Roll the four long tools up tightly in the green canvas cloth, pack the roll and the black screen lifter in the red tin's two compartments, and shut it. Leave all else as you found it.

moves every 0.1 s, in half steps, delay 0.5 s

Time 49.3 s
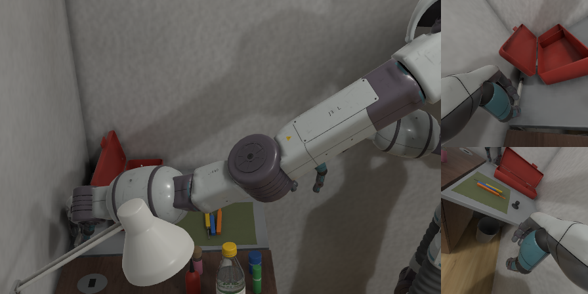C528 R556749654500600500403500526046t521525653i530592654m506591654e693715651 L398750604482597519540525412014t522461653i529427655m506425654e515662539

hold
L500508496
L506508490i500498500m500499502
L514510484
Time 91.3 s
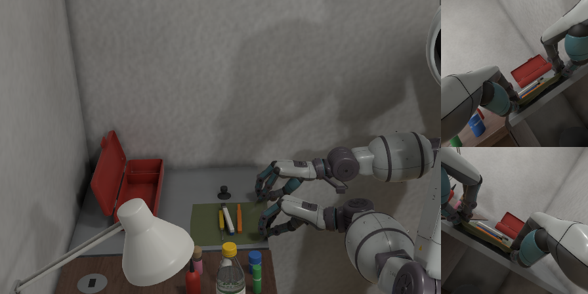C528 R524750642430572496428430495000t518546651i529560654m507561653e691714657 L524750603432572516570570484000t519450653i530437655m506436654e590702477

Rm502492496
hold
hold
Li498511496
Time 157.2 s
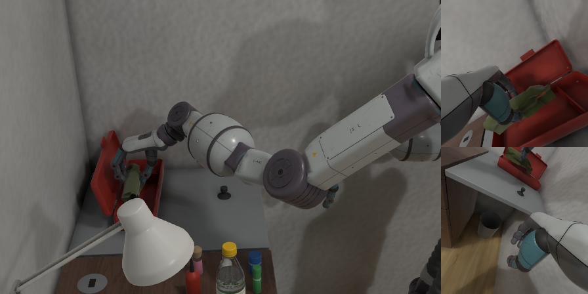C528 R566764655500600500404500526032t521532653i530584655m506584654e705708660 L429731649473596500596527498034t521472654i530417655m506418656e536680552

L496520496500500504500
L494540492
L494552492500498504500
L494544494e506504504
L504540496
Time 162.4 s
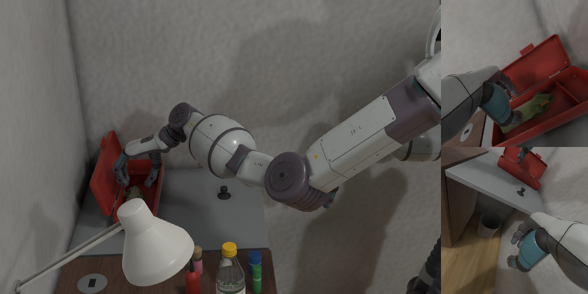C528 R566764655500600500404500527032t521532653i530584655m506584654e705708660 L433733646479598500598521499043t521474653i530410655m506410655e536682549

L505502420498492500500e505508434 B512493480
L503500416498492498500e507510434 B513493479
L501502418500492498500e509510436 B513493479
L501502424500492500500e508508438 B512493481
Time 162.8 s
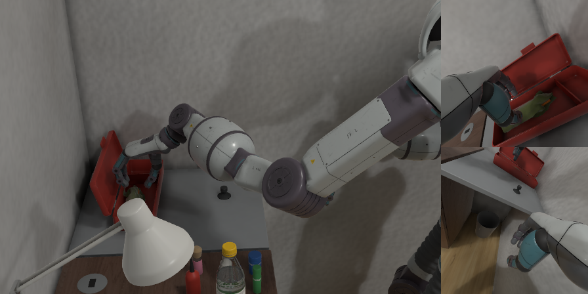C528 R566764661500600500405500530032t521532653i530584655m506584654e706708660 L433733646479598501598521499043t521474653i530410655m506410655e533685547

L503500432500492500500e506504446 B511493483
L504502440500494498500 B509494485
L502500454500496498500 B507496487
L500500466498496500500 B505497491
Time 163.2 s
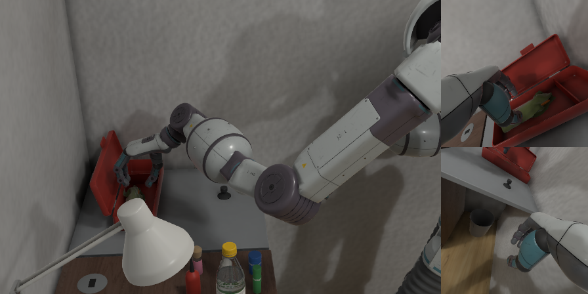C528 R568764671500600500407500537032t521532653i530584655m506584654e707708661 L433733646479598500598521499043t521474653i530410655m506410655e528687544

L500500480 B503498495
hold
hold
hold
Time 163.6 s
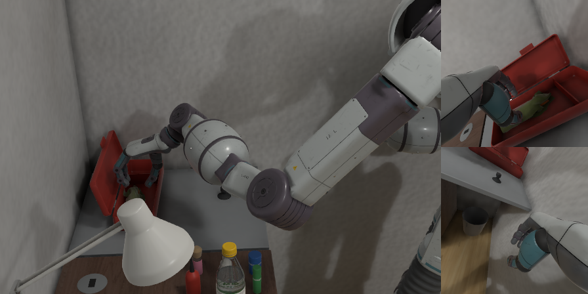C528 R569764678500600500409500541032t521532653i530584655m506584654e707708662 L433733647479598501598521499043t521474653i530410655m506410655e525688543

hold
hold
hold
L520500504500504498500t500498500i500502500m500502500
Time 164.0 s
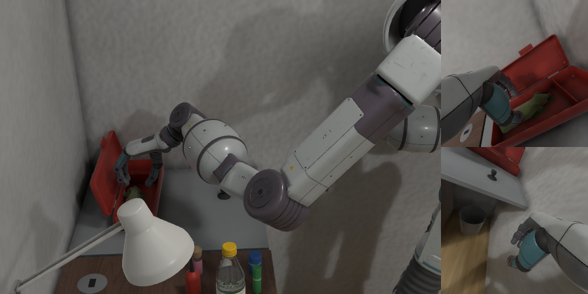C528 R569764680500600500409500542032t521532653i530584655m506584654e708708662 L433733647479598500598521499043t521474653i530410655m506410655e524688543

L544500510498510496500m500501500
L568500515498514494500t500500501m500501500
L584498519498518492500t500499500i500501500m500501500
L596498523498522490500t500495499i500504499m500503499e514508474
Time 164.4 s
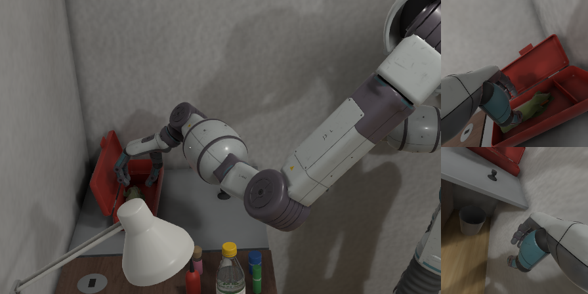C528 R569764680500600500409500542032t521532653i530584655m506584654e708708662 L433733647479598500598521499043t521474653i530410655m506410655e524688543

L600500523498522488500t500499500i500501500m500501500e512506476
L602500523498522488500i500499500e512508480
L604500525496524488500
L604500525496524488500
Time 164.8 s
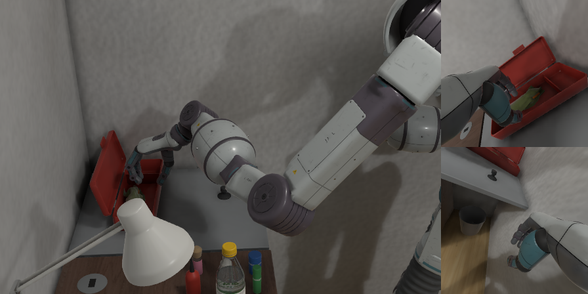C528 R569764680500600500409500542032t521532653i530584655m506584654e708708662 L447733650483598501598517489040t521473653i530412655m506412655e527690539

L600500525498522488500
L592514521498520488500
L578526519498520490500e512508496
L556530514498516492500e508504496
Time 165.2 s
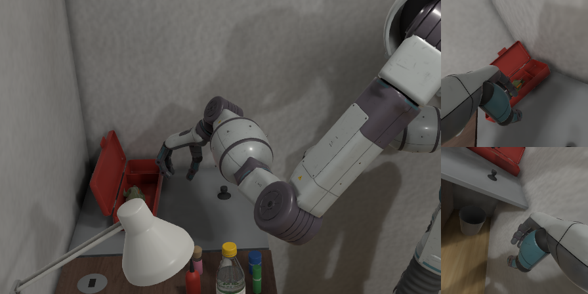C528 R569764680500600500409500542032t521532653i530584655m506584654e708708662 L472732655491600501595509470038t521472653i530413654m506413655e530692534

L534524508500510494500e506504498
L518514504
L506506502500502498500
L500498502
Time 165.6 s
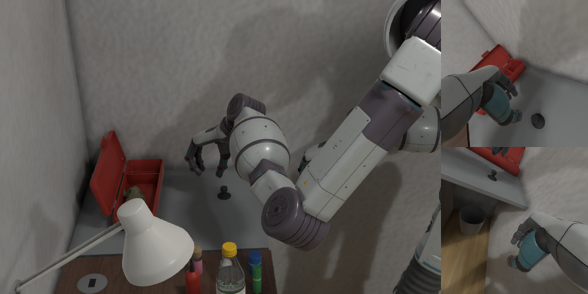C528 R569764680500600500409500542032t521532653i530584655m506584654e708708662 L491736659498600500590502456038t521472653i530413654m506413655e534695533

hold
hold
hold
L500516498
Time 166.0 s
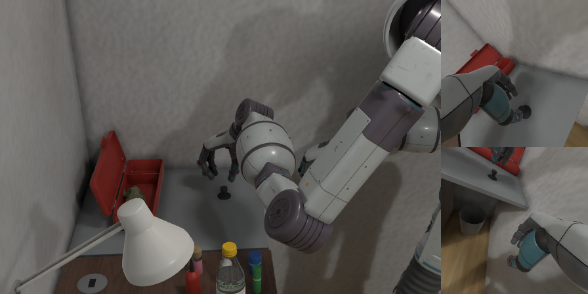C528 R569764680500600500409500542032t521532653i530584655m506584654e708708662 L494738660499600500588500453038t521472653i530413654m506413655e535695533

L502534496
L502542496
L500538498
L500532498
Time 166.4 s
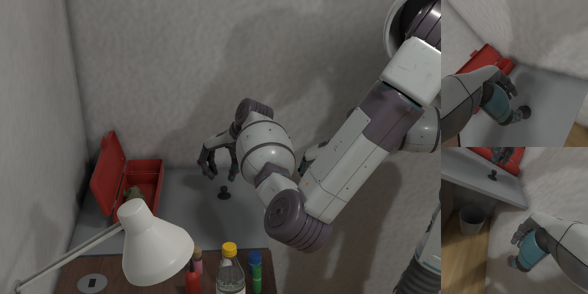C528 R569764680500600500409500542032t521532653i530584655m506584654e708708662 L495738660500600500588500453038t521472653i530413654m506413655e535695533

L500526498
L500514500
hold
hold
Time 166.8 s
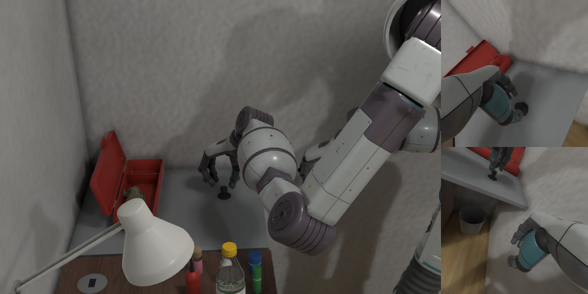C528 R569764680500600500409500542032t521532653i530584655m506584654e708708662 L495747660500600500588500453038t521472653i530413654m506413655e537697532

hold
Lt500496500i500503500m500504500
Lt500494500i500505500m500505500
Lm500505500
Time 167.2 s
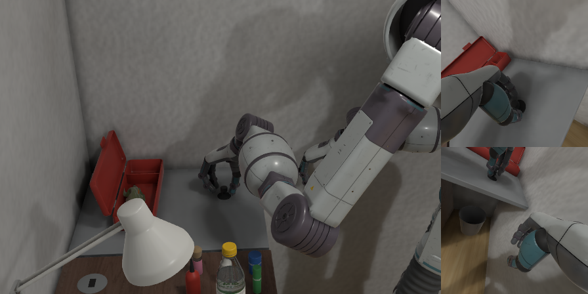C528 R569764680500600500409500542032t521532653i530584655m506584654e708708662 L495749660500600500588500453038t521472653i530413654m506413655e538698532

Lt500495500i500505500m500505500
Lt500496500i500505500m500505500
Lt500495500i500505500m500505500
Lt500495500i500505500m500505500
Lt500495500i500505500m500505500
Lt500500499i500502500m500505500
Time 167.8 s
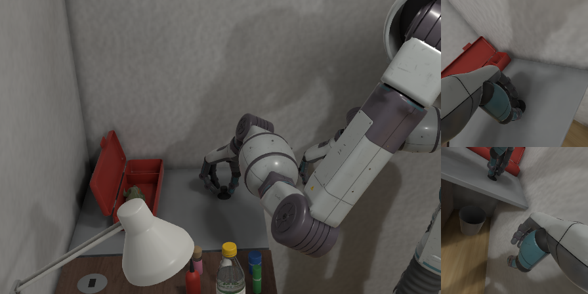C528 R569764680500600500409500542032t521532653i530584655m506584654e708708662 L495749660500600500588500453028t521466653i530417654m506418655e538698532

Lt500497499i500502499m500500499
Lt501492498i500504498m500500499
Lt501488497i500506498m500501499
hold
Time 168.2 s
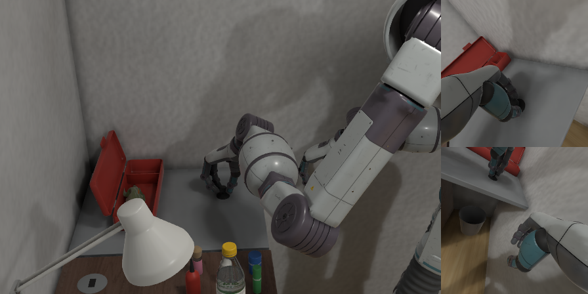C528 R569764680500600500409500542032t521532653i530584655m506584654e708708662 L495749660500600500588500453016t521461654i530423655m506425655e538698532

Li499507498m500502499
Lt501492498
Lt501494498i499506498
Lt501494499
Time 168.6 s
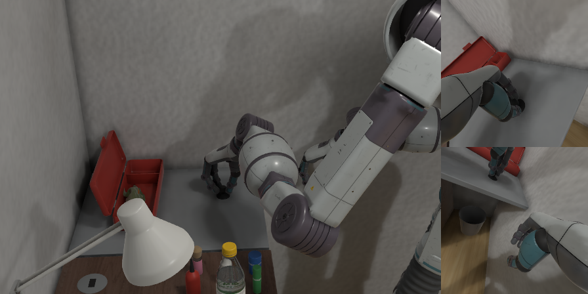C528 R569764680500600500409500542032t521532653i530584655m506584654e708708662 L495749660500600500588500453013t521459653i530424654m506427654e538698532

hold
hold
hold
hold
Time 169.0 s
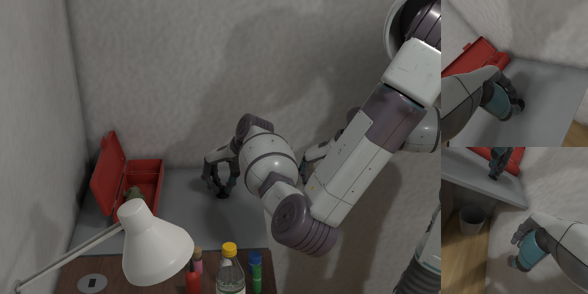C528 R569764680500600500409500542032t521532653i530584655m506584654e708708662 L495749660500600500588500453012t521458653i530424654m506427654e538698532

hold
hold
hold
L500490500
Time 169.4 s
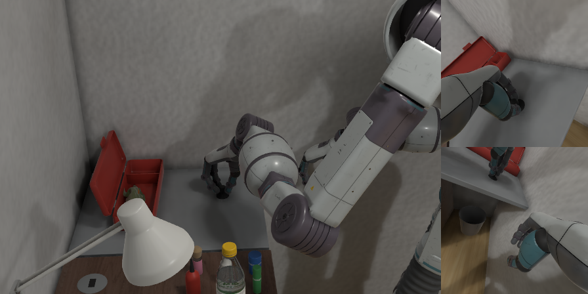C528 R569764680500600500409500542032t521532653i530584655m506584654e708708662 L495749660500600500588500453011t521458653i529425654m506427653e538698532

L500472500
L496456502e482486502
L488450506e476484508
L468450516e472482520
L444458528e466480536
L424462535e462476546
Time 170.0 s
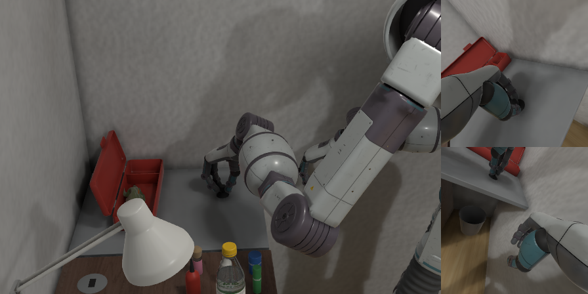C528 R569764680500600500409500542032t521532653i530584655m506584654e708708662 L495747660500600500588500453011t521458653i529425654m506427653e538698532

L416470539e462474552
L410476543t501493498i500506499m500502500e464472554
L408486543500502500500t501492498i500507499
L408498543500504500500t502491497i500508498m500503499
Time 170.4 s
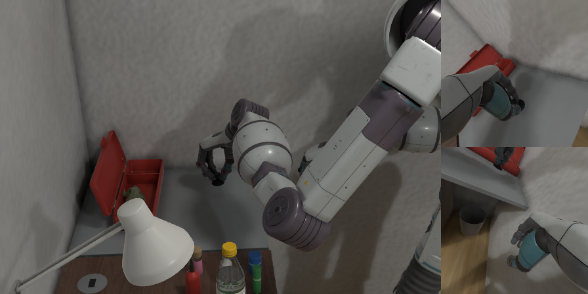C528 R569764680500600500409500542032t521532653i530584655m506584654e708708662 L488736663500600500588501453011t521458653i529425654m506427653e532694536

L408502541502506502500t502490497
L408504543502506502500t502489497i500508497m500503499
L406504543502504502500e471464564
L412504541502504502500e473460564
